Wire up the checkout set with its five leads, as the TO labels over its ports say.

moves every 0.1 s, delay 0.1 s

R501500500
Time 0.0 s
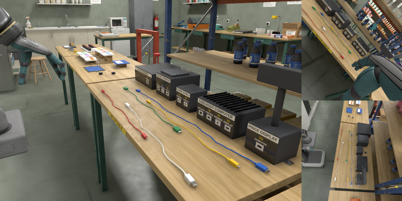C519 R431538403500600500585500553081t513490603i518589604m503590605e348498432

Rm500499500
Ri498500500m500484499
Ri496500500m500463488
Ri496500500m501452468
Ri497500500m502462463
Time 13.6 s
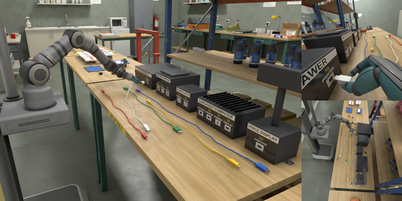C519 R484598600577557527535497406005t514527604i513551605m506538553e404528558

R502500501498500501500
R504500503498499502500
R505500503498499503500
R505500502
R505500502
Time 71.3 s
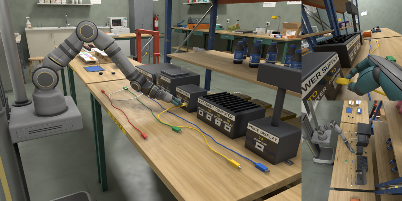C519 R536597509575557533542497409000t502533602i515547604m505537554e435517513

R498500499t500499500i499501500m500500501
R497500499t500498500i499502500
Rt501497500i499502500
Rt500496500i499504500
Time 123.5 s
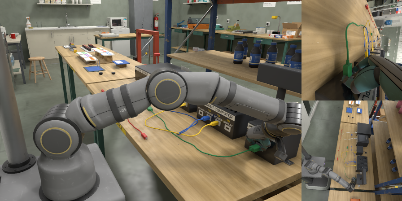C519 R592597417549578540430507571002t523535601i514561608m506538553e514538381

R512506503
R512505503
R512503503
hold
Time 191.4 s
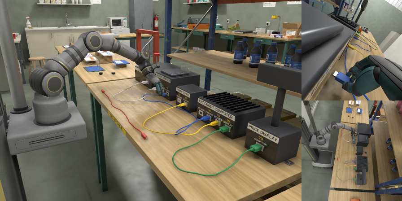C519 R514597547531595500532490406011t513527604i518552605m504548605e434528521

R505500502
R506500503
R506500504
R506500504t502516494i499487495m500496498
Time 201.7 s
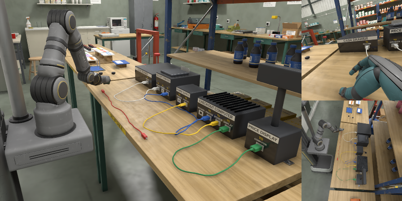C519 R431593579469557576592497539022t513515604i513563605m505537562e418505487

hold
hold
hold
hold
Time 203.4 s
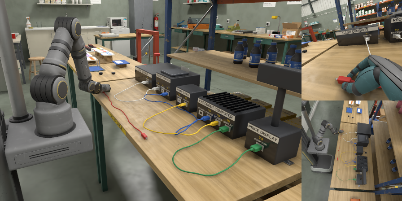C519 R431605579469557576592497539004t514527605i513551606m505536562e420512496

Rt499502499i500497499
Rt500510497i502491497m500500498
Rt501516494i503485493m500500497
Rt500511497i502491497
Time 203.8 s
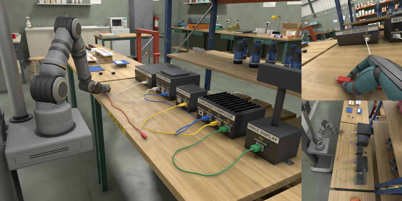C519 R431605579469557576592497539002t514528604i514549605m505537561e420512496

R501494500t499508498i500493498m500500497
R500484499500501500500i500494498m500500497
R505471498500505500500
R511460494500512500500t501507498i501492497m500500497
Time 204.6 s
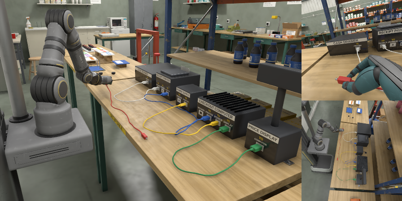C519 R441590575488557581599497517003t513528604i513549605m505537555e416504485

R554491476500535499500t501512496i502489496
R554496476500536499500t501513495i502487495m500501498
R553499477500536499500t502515494i503486494
R552499477500536499500t502516494i503484493
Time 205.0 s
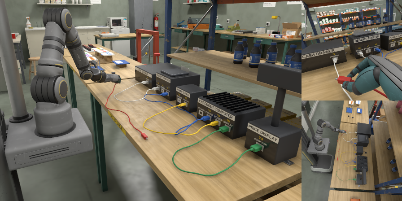C519 R458588569518557580598496481002t514529604i513549605m505538553e415504486

R551499478500536499500t502517494i503483493
R551499478500536500500t502514495i502486494
R553500478499536500500t501509497i501492497
R554501478499536500500t501507498i501494498
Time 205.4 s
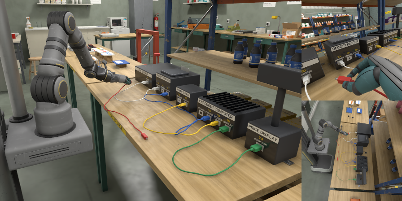C519 R474588562547557568584495446002t514529604i514549605m505538553e417508491

R556503479499535499500
R557506482499534499500i501493498
R556510486499531499500
R553515492500527500500
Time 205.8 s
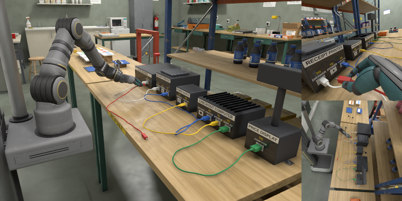C519 R492589556568557546560494420003t514528604i513550605m505538553e423515499

R545519498500521500500
R536521502500514500500
R526519505500509500500i501491497
R518515505i501492497
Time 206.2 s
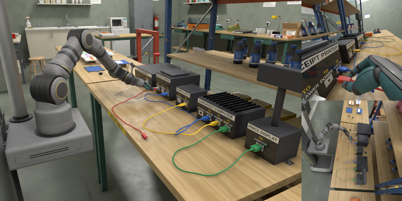C519 R504595556575557532543493410003t514528604i513550605m505538553e430526506

R511510504
hold
R503502500
hold
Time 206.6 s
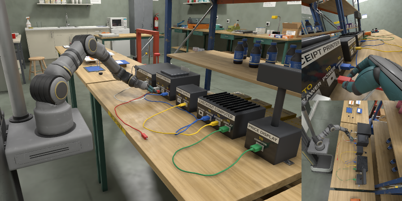C519 R507598557576557531542493409003t514528604i513549605m505538553e431530508

hold
R503499500500498501500
R505499501500496502500e499497499
R507499501500496502500
R506499501
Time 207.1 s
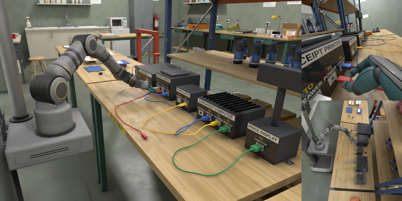C519 R508598557574558533544494411003t514528604i513549605m506538553e431529507

R506500501
R505500501
R505500501
R505499502
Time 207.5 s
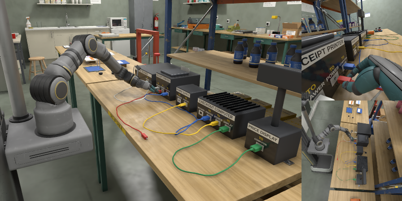C519 R509598558574559533545494411003t514528604i513549605m506538553e432530507

R505499502
R505499503
R506500503t501509497i501491497
R506500503t502511496i502489496
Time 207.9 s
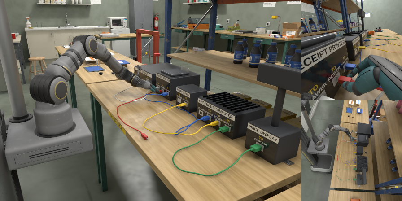C519 R510598559574559534545494411003t513528604i513549605m506538553e432531508

Rt502513496i502487496
Rt503514495i503486494
Rt503516494i503484493
Ri503483493
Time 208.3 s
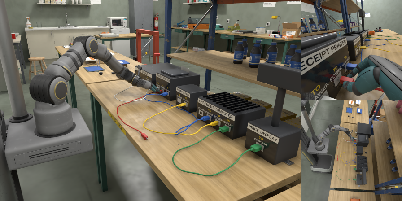C519 R511598559574559533545494411002t514529604i514549605m505538553e433531508

hold
hold
R505500501t504523490i505477489
R507500503t504524489i505475488
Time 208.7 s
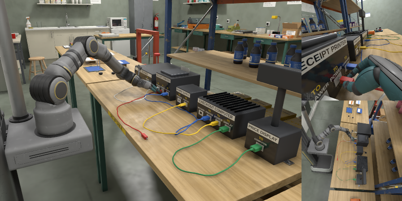C519 R511598559574559533545494411002t514529604i513549605m506538553e433531508

R508500504t504525489i505475487
R509500505
R510500505
R512501505
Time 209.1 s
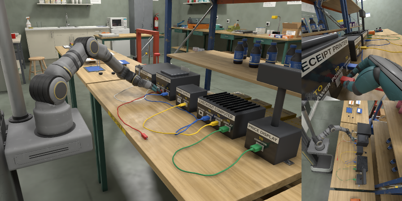C519 R511597560574559533545494411001t513530604i513549605m506538553e433533508

R511501505
Rt503524489
hold
hold
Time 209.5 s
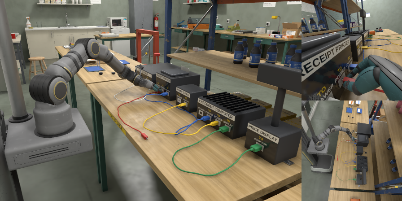C519 R513597560574559533545494411001t512530604i513549605m506538553e434534508

hold
R506500503
R507499503500499500500
R508498503500498500500
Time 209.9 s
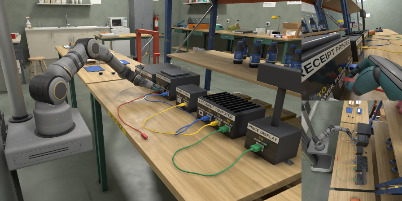C519 R513597560574559533545494411001t511530603i513549605m506538553e434534508

R508498503
R508501503t506524489
R507505503
R507506503
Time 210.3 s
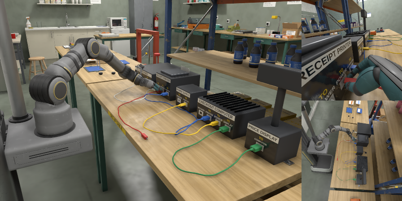C519 R514597561573559534546494411000t508531603i513549605m506538553e434533508

R507506503501498500500t509524489
R507503503t508523489
R507501503
hold
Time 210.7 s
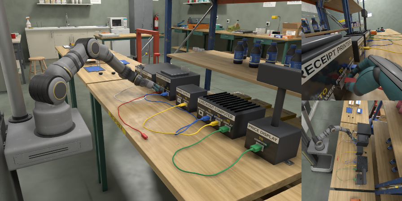C519 R514597561573559535547494412000t508531603i514549605m506538553e435533508

hold
hold
R506501503500500500500
hold
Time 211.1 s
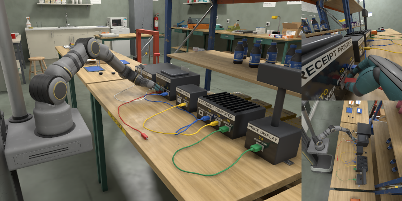C519 R514597561573559535547494412000t508531603i514549605m506538553e435533508

hold
R505502502
R505502502
R505502503500501500500
R506502504500502500500
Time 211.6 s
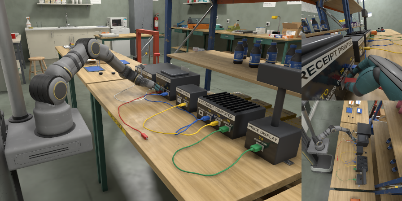C519 R514597561573559534546494412000t508531603i514549605m506538553e435534508

R507502506500503500500
R507502506500503500500
hold
hold
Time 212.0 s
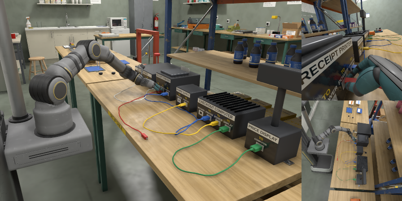C519 R515597561575559531543494410000t508531603i513549605m506538553e435536509

hold
hold
R504501502t506518493i504480491
R501500499t502506498i501493498
Rt500499500i500501500
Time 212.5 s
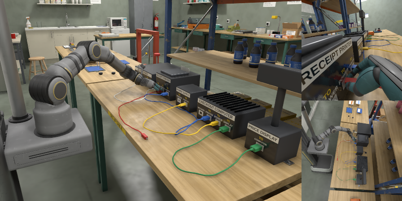C519 R515597561575559531543494410000t507531603i513550605m506538553e435536509

Rt500499500i500501500
R501500499t500498500i500501500
Rt501498500i500502500
Rt502494500i500506500m500500501
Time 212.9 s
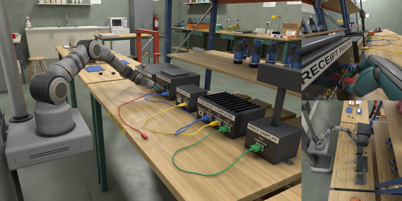C519 R515597561575559532543494410004t507528603i513552605m506538553e435535509

Rt504491501i500510500m500500502
Ri500510500m500499506
Rt503494502i500509500m500500505
R500498499t502496501i500505500m500500505
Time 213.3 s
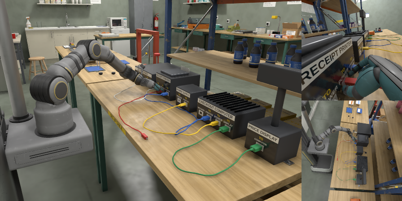C519 R515597561575559532543494410017t511520604i513562605m506537557e435535509

R493493495t502495501i500502500m500500505
R486486492500500501500t502495500
R479481487498496505500i500499500
R475479484495491510500t500499500
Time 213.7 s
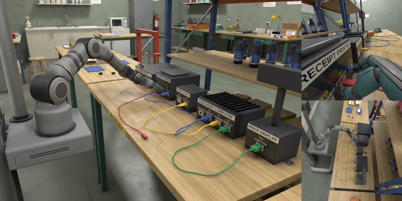C519 R511594560574559532544494410023t513515604i513564605m505537562e433531507

R474480482492486515500
R474482480489482518500
R474484480486479520500
R475486479484478521500
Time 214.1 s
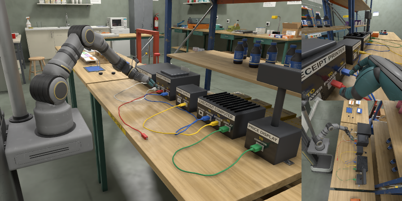C519 R503589554557573536559494419023t513515605i513564605m505537562e431516497

R477489479482477521500
R478491480481477520500
R479493481480477518500
R480495482479477517500
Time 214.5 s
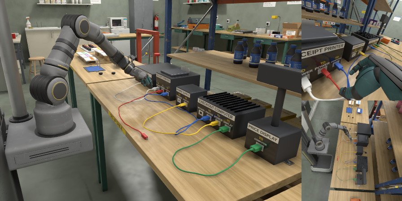C519 R495586548532589531577494437023t513515605i513564605m505537562e430508487

R480496482478477515500
R481498482477476514500
R481499483476476513500
R481500483475477512500
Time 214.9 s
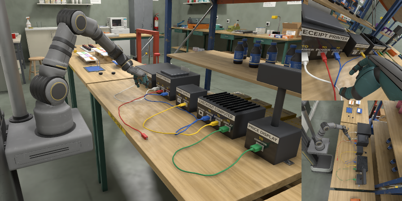C519 R489586542513598514591494459023t513515605i513564605m505537562e429504481

R480501483474477510500
R480501483473477508500
R480502483473477506500
R479503484473477504500
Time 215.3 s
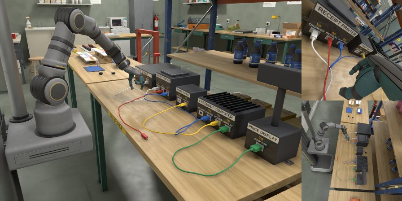C519 R482586537504599489598495484023t513515605i513564605m505537562e428503479

R478504484473477503500
R478504483473477501500
R477505482473477499500
R476506482473477498500
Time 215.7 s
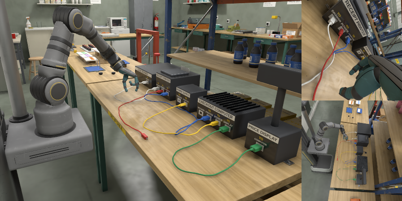C519 R476587531508592463599495509023t513515605i513564605m505537562e426503479

R475508480473477496500
R474509480474477495500
R474510480476479493500
R476510480479481493500
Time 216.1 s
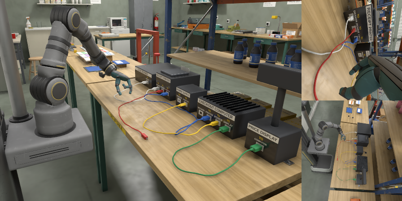C519 R468590524524579443594496534023t513515605i513564605m505537562e424502480

R478510482482484493500e488500505
R481509484485486494500
R485507487489489495500
R488506489492492496500
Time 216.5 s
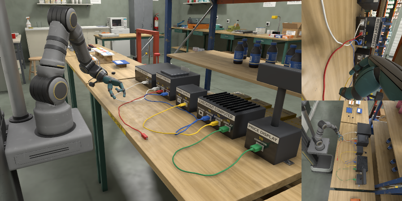C519 R462592519539566435587497549023t513515605i513564605m505537562e420502481

R493504492
hold
hold
R500500499499500500500
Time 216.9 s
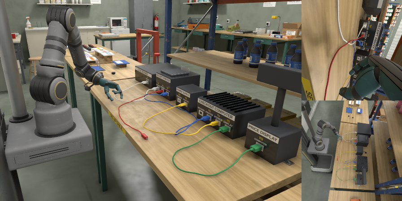C519 R460593517543562435585497553023t513515605i513564605m505537562e420503481

hold
hold
hold
B500494500
B500483500
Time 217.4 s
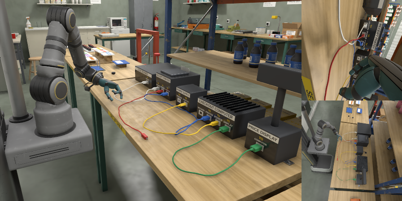C519 R460593517543562434585497553023t513515605i513564605m505537562e420503481

B500469501
B500456501
B500446501
B500438501
